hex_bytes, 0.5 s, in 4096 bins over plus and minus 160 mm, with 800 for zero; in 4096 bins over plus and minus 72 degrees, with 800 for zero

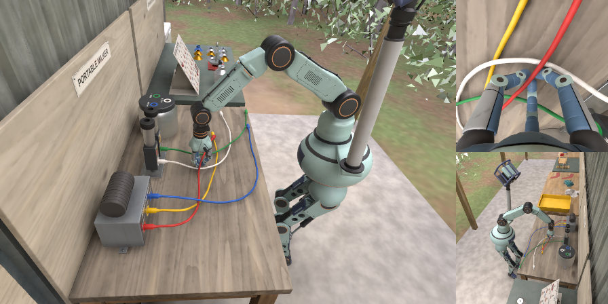R -61 759 855, 0 100 0, -100 0 6, 8, tips 0 -12 148, 11 7 148, -10 6 147. Base. Camera 1607, 5 63 78, 100 -8 0

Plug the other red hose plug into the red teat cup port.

800800800800800800FFF8008667CB77E7B07B18787B07B5800800800
